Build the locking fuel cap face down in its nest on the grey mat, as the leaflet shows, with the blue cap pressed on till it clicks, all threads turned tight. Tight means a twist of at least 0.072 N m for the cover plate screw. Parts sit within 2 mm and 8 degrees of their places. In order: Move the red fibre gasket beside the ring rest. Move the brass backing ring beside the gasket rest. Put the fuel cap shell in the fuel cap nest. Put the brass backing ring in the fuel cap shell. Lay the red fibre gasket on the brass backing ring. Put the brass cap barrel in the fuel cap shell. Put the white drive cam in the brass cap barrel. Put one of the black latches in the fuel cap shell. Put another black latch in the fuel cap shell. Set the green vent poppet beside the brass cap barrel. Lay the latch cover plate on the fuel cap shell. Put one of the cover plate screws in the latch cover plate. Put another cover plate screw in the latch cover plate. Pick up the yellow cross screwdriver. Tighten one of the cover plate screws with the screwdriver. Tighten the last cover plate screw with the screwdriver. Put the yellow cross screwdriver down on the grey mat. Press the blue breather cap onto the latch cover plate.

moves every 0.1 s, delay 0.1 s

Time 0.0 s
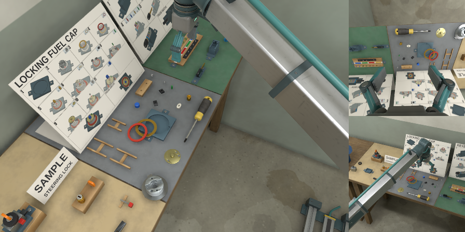C555 R510638410500600500456500410096e525588392

hold
B500496504
B500487515
B500474530
B499461545
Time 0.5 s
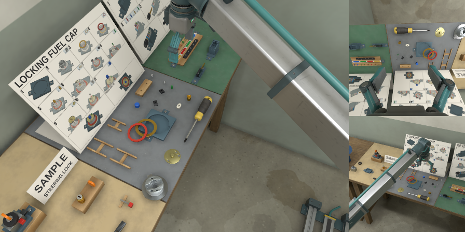C555 R507638409500600500459500409096e524588391

B498449557
B496441566
B492437571
B489437572
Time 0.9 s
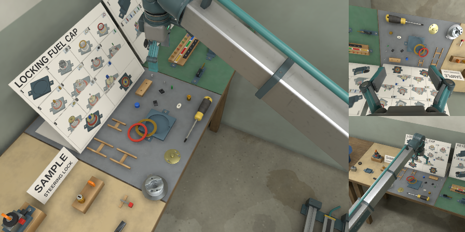C555 R490638399500600500475500403096e511588386

B486439570
B484445565
B484454557
B486465545
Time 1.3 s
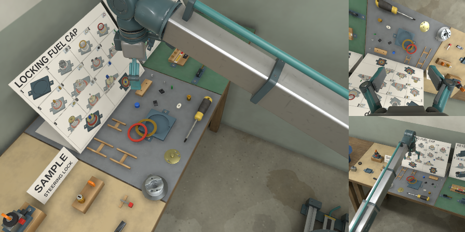C555 R478638383500600500495500400096e500588374

B490476531
B495488515
hold
hold
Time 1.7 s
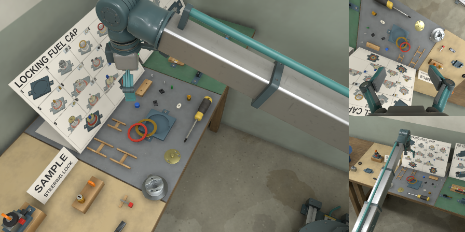C555 R475638376500600500503500400096e497588366

hold
hold
hold
hold
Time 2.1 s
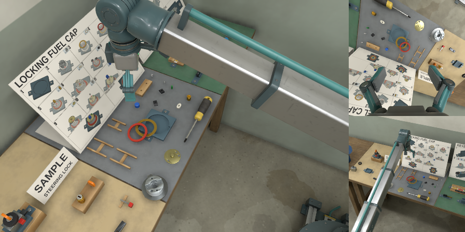C555 R475638375500600500502500400096e497588366

R499513501501500499484
R498528501502499497500
R496550502503499495500
R494567503504498493500
R493579504505498492500
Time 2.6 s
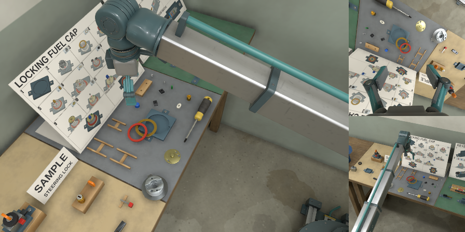C555 R475645376502600501503501400083e496594366

R493585504506498491500
R493586504506498491500
R493585504507498491500
R494578503506498492500
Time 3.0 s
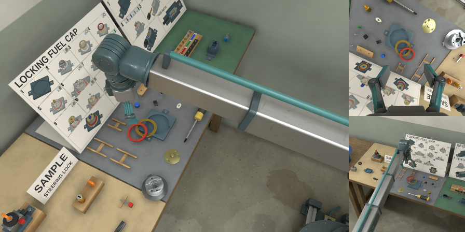C555 R472670377511599507505507400080e489617364

R495567502505499493500
R497549501
R499532501502499498500
R500518500
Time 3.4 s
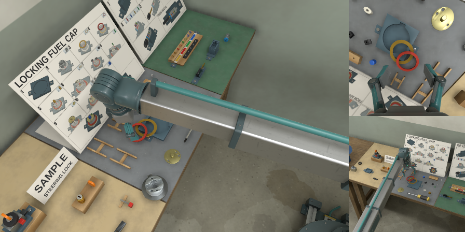C555 R471692378519597513508512401080e483637362

R500509500
hold
hold
R500501500
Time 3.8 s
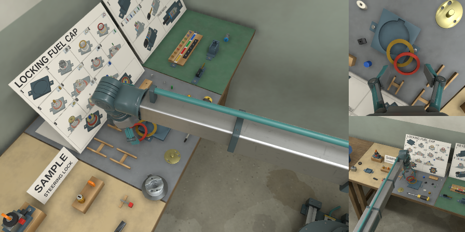C555 R471697378520597514509512401080e483641362

hold
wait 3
R502508501500501500500
R503515502
R504516502
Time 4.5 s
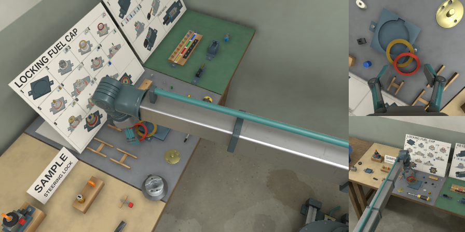C555 R471697378519597514508512401080e483642362

hold
hold
hold
R500500500500500500481
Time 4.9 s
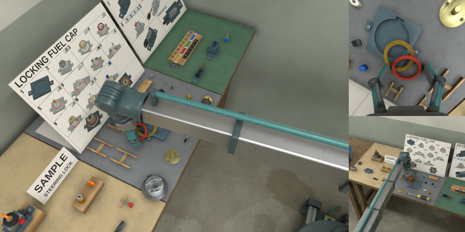C555 R472701378520597514508512401080e484645362

hold
hold
hold
hold
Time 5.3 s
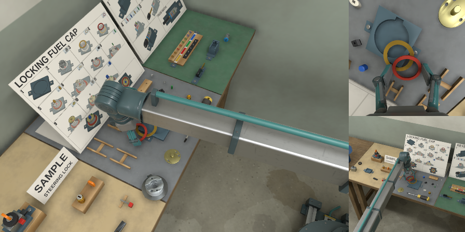C555 R472701378520597514508512401069e484645362

hold
hold
R500501501500500500490
hold
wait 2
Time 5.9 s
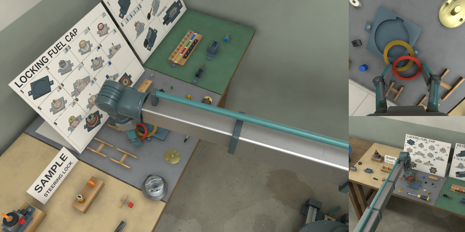C555 R472701378520597514508512401069e484645362

hold
R499488499500501501500
R497478494499502502500
R490474474496504506500
R482481452493506510500
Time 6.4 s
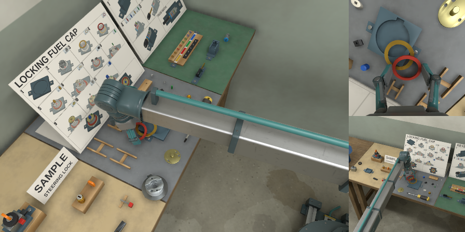C555 R471699378519597513507512401068e484643362

R476495437491508513500
R475507434491508514500
R482517451493507512500
R489523471495505509500
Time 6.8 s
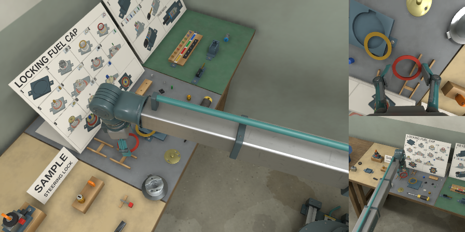C555 R465695362508600505499505400068e485639352

R495519488
R498512496
hold
hold
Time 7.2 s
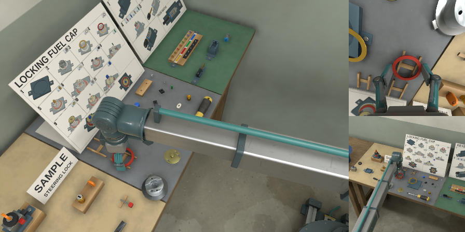C555 R463701355501600500494500400068e486644348

hold
hold
R500501500499500500510
R500501500499500500506
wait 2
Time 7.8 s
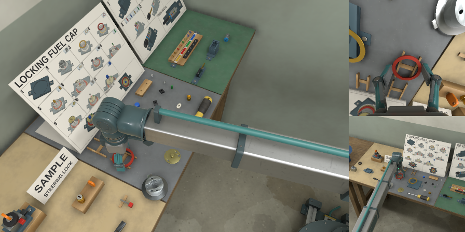C555 R463701355501600500494500400073e486644348

hold
hold
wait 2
R502489502500505500500
R505480508500510500500
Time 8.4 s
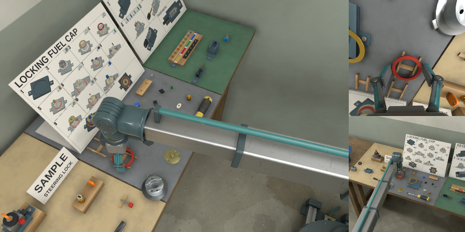C555 R463701355501600499494499400075e486644348

R515478526501519500500
R525483545501527500509
R533490560500533500500
R537494566500535500500
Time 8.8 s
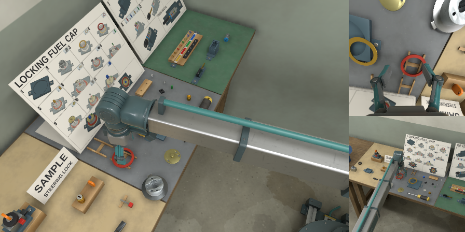C555 R466696361501600500478500402075e489639353

R534498559500533500500
R528503549501528500500
R518507532501521500500
R510510518501514500500
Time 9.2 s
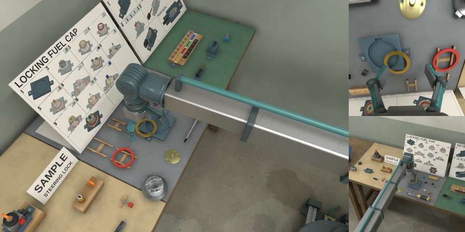C555 R476695380500600500445500416084e499638370

R504509507500508500500
R501507502500505500500
hold
hold
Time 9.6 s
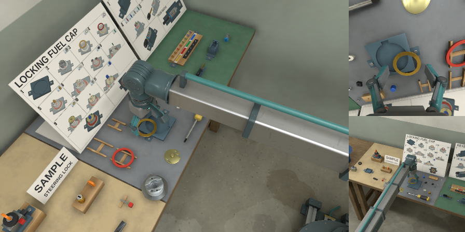C555 R479697384500600500435500424084e501640374

hold
hold
hold
R500508500
R500515499
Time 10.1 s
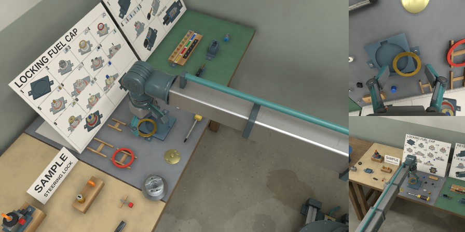C555 R479698384500600500434500425084e501641374

R500516499
hold
hold
hold
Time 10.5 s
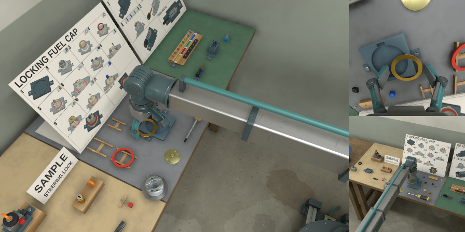C555 R479702384500600500434500425084e501644373

R500500500500500500481
hold
hold
hold
hold
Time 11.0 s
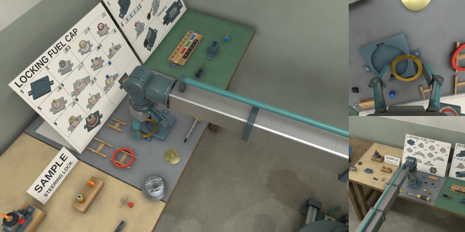C555 R479702384500600500434500425072e501645373

hold
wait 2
R497489499500499500490
R491479495500498500500
R472477485500496500500
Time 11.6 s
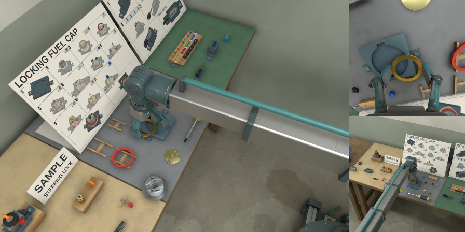C555 R479702384500600500434500425072e501644373

R452484474500495500500
R434493466500494500500
R427497463500494500500
R426501462500493500500
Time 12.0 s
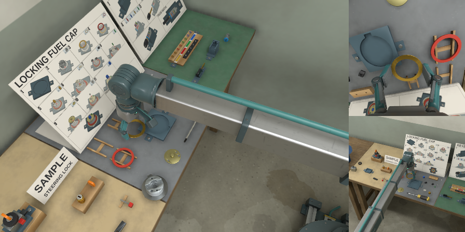C555 R467696378500600500438500422072e490639368

R431505464500493500500
R448515473
R469522483500496501500
R487521493
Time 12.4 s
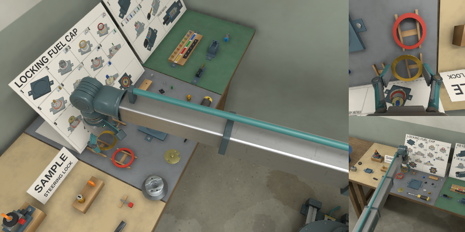C555 R446697366501600500444501417072e469640359

hold
hold
hold
hold
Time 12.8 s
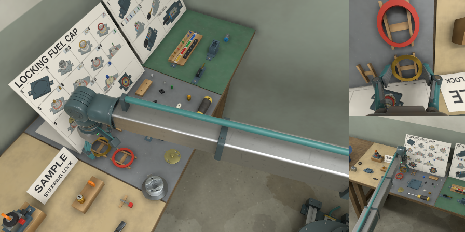C555 R442702365500600500445500416072e466645357

hold
R500500500500500500510
R500500500500500500506
hold
R500500500
hold
